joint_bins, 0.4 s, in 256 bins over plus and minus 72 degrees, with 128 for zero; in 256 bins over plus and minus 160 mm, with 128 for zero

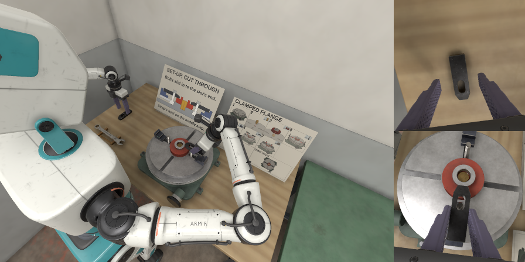R joints 91 57 -82 105 110 -82 -47, 439 -176 189, -4 41 -91, 100 10 0, 32. L joints 88 68 -100 94 -92 79 -149, 455 413 52, 0 1 -100, 9 -100 -1, 68. Torso joints 372. Base. Camera 59 -430 862, 53 36 -77, 61 -79 6

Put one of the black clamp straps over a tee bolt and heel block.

124 129 127 129 125 131 127 43 128 128 128 128 128 128 128 135 128 128 128 128
